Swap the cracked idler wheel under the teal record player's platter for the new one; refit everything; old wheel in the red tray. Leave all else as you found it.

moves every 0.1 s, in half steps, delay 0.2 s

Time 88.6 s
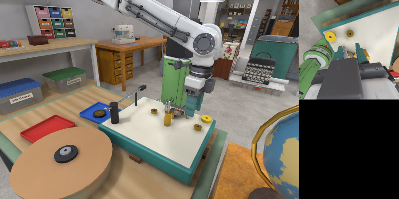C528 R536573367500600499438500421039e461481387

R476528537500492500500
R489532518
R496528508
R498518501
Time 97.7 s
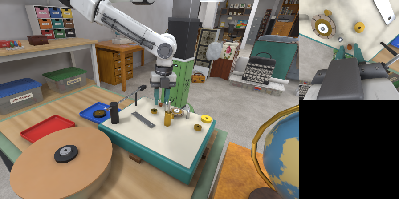C528 R515581394500600500401500490030e442485396

R548460447e538492479
R558488439e550508473
R556510440e557518473
R537534459e543528482
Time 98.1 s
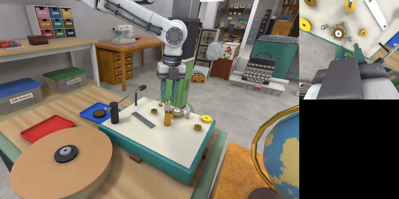C528 R525573383500600500401500490036e449482392

R517544480
R504544494
R502532499
R501518502
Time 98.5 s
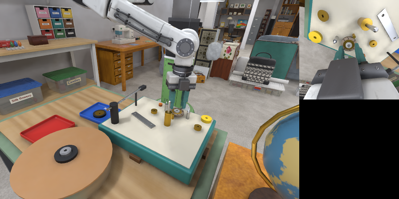C528 R529581378500600500401500490036e455488390

hold
hold
R500500500500500500464
hold
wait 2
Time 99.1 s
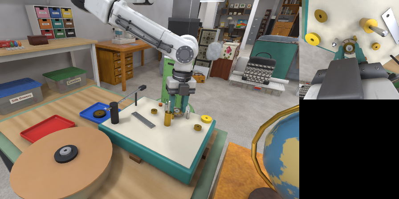C528 R529583378500600500401500490035e456489390

hold
R500498500
hold
hold
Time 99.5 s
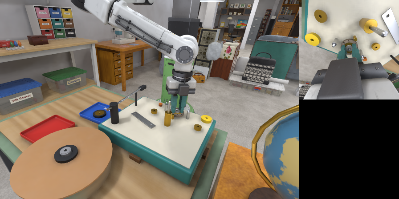C528 R529583378500600500401500490020e456489390

hold
R500488500
R500476500
R500462500
R503456495
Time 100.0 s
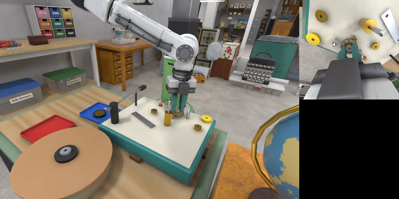C528 R529581378500600500401500490020e455487390

R514460477
R523472459
R525494435
R520514418
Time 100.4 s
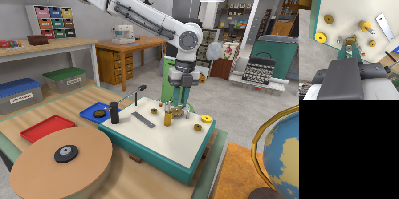C528 R532573372500600500401500490020e457483389

R497526413
R476532419
R470544440
R481552466
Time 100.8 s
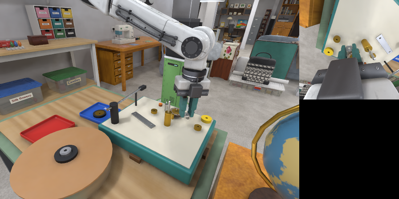C528 R530579355500600500401500490020e461488387

R491544486
R496528495498500501516
R500514500
hold
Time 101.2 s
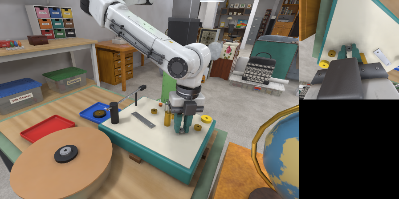C528 R528587352500600500401500490020e463493388

hold
hold
hold
hold
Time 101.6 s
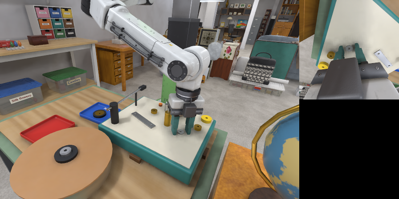C528 R528587352500600500401500490036e463494388

hold
R500484500
R500466500
R501438502
R502416506502500499532
R508402512
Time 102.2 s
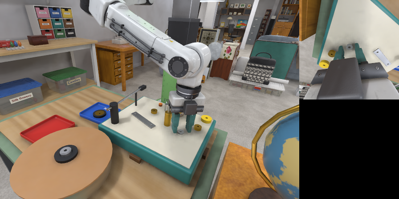C528 R529582352500600500401500490036e461490387

R514406523
R521440539500500500500
R524476553
R513508573
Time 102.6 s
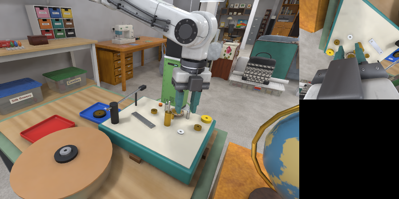C528 R531563355500600500401500490037e459479387

R497526589
R481544586
R473552567
R479548538
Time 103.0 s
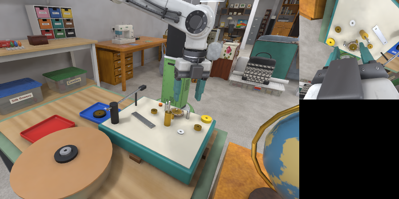C528 R532567373500600500401500490068e456479389

R490536514
R499522503
R500510500
hold
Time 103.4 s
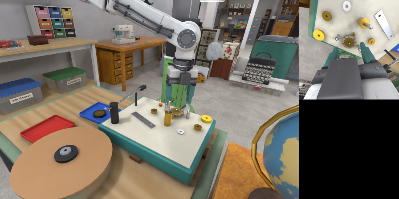C528 R529575378500600500401500490068e454484390

hold
hold
R501510502
R501520502
R500532500
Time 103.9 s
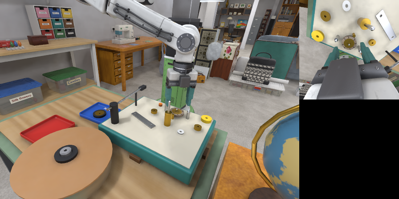C528 R529576378500600500401500490068e454484390

R502536499
R500532500
R500524500
R500512500
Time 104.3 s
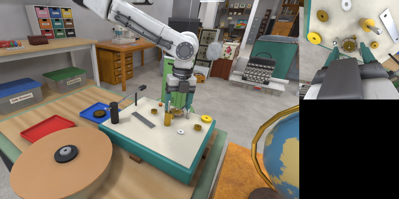C528 R529583378500600500401500490068e456489390

R500504500
hold
R500500500500500500460
R500498500500500500460
R500498500500500500460
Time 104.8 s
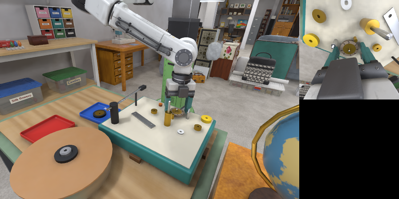C528 R529585378500600500401500490068e456490390

hold
hold
R500500500500500500460
R500500500500500500490
R500500500500500500490
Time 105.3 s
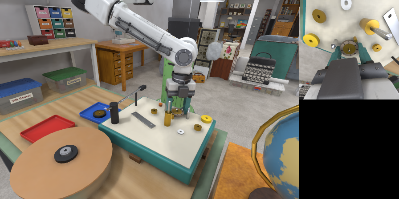C528 R529585378500600500401500490054e456490390

R500500500500500500490
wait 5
R500486500
R500472500
R500454500
R498444501
R482436502500502500500
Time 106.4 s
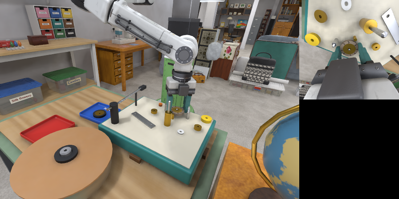C528 R529580378500600500401500490054e455486390

R463434502500504500500
R431448501500508500500
R406466501500510500500
R389484502500512500500
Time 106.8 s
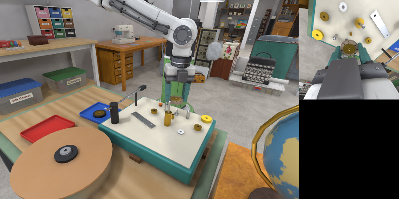C528 R521567378500600500400500493054e446477393

R387492501501512502500
R389496500501512502500
R388498498500512500500
R388498498500512500500
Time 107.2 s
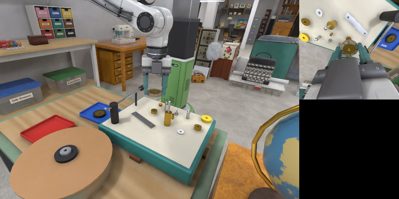C528 R501565379500600500400500500054e428472407

R387498494500514500500
R388496492501514502500
R388498490501512502500
R389498488500512500500
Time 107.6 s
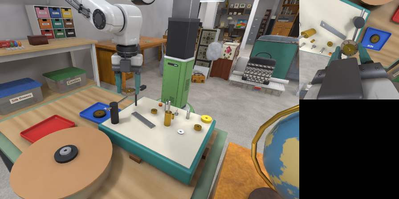C528 R477565378500600500400500510054e415470422

R388498486500512500500
R389496483500512500500
R391496481500512500500
R392500478500512500500
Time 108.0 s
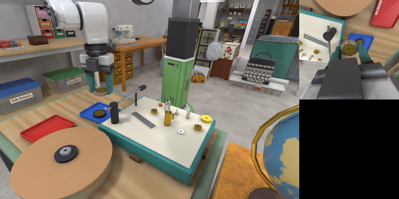C528 R451564376500600500402500520054e407469436

R391504476498512501500
R393514474499512503500
R397528474501512502500
R409552479500510500500
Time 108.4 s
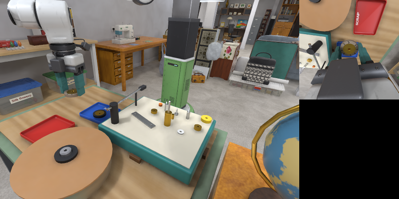C528 R428565371500600500404500528054e404472442

R423572483498508501500
R448584487499506503500
R470586491
R488568495
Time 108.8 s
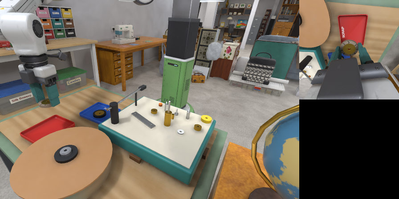C528 R411579367500600500406500534054e405484441

R497544499
R502522499
R503510501
R500502500
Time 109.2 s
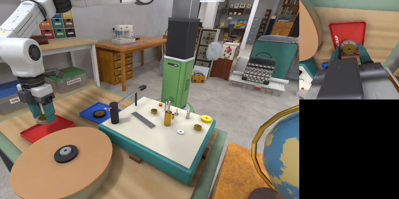C528 R409589367499600500406500534054e406491439

R500500500
hold
hold
R502508499
R500522500
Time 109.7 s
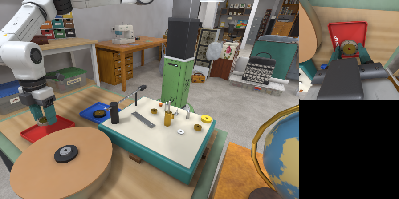C528 R409590367499600500406499534054e406492439

R500538500
R500544500
R501538502
R501524502499502498514
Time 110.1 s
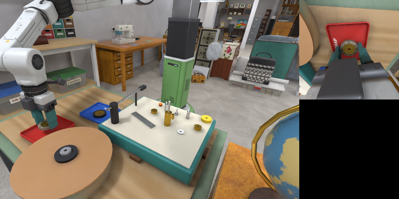C528 R410597367499600500406500534054e408496438

R502512499
R499502498500500500500
hold
R500500500
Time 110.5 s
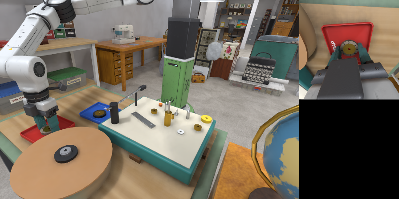C528 R410601367500600500406500535054e409499437

hold
hold
hold
hold
hold
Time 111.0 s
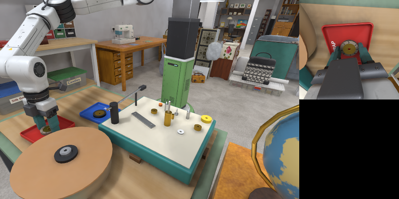C528 R409601367500600500406500535066e409499437

hold
hold
R500486500
R503470501
R511452507500496500500
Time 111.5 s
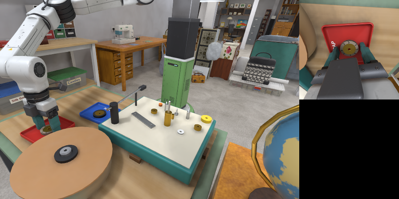C528 R410600367500600500406500535068e409498437

R525444519500492500500
R548448539500484500500
R573460556500476500500
R587474567500470500500
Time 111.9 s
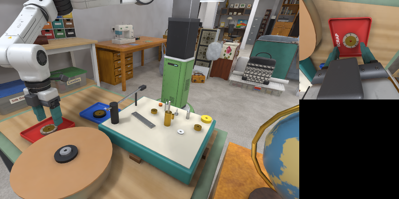C528 R417589372500600499404500527068e405489442

R590484570502470499500
R592492569502470499500
R591496567502470499500
R584510563502472499500
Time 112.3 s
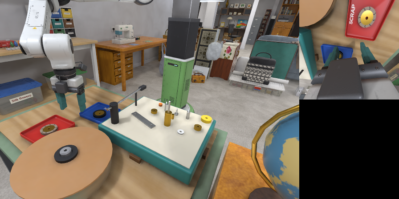C528 R434585384499600500400499508068e403482446

R570524553500476500500
R545532534499484498500
R519530515
R503522503e502520499
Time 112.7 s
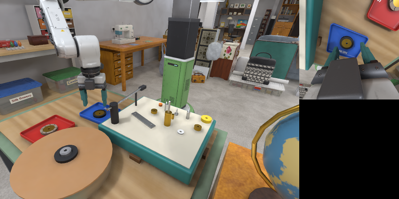C528 R448590395500600499400500491068e403483445

R500512500e501514502
Re501508502
R500500500
hold
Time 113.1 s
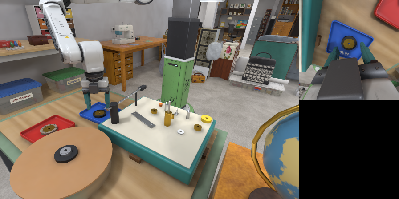C528 R449593396500600500400500490068e403486445

hold
R500506500
R502516499
R502526499
R501532497
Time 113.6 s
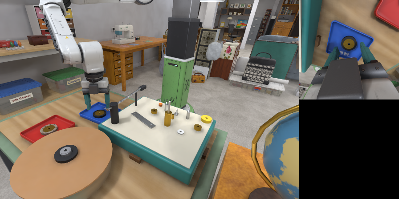C528 R449595395500600500400500490068e404487445

R499528498
R501522497
R500510500
hold
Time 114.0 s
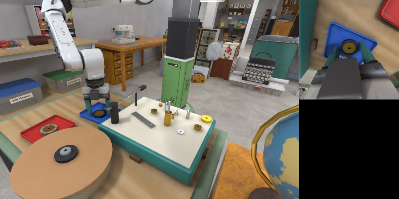C528 R449601395500600500400500490068e405491444

hold
R500500500500500500460
R500500500500500500460
R500500500500500500460
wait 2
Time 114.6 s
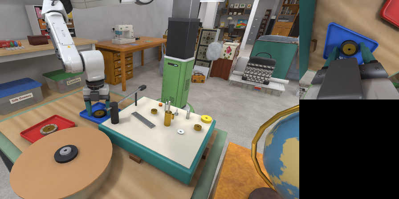C528 R449601395500600500400500490065e405491444

R500498500500500500460
R500498500500500500490
R500498500500500500490
R500500500500500500490
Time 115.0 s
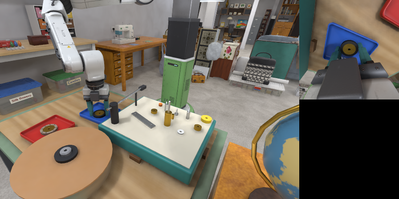C528 R449601395500600500400500490055e405491444

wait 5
R502484499
R502468499
R503442501
R508422499
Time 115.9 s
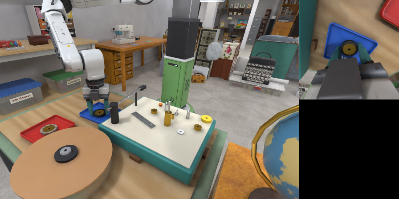C528 R449598395500600500400500490055e404489444

R522406495
R538402494e503442489
R560408489
R577422486
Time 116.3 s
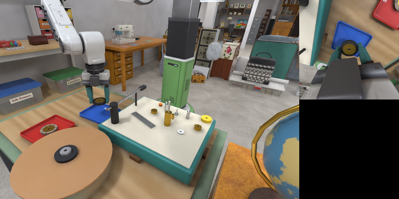C528 R455577394500600500400500490055e404477444

R593442483
R601458480
R607474480
R609484480
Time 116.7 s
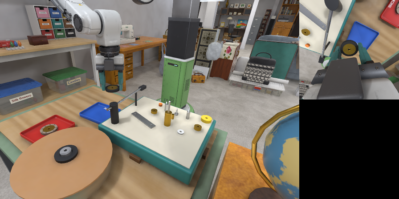C528 R474566390500600500400500490055e409471431

R611494479
R611498479
R611502479
R611502479
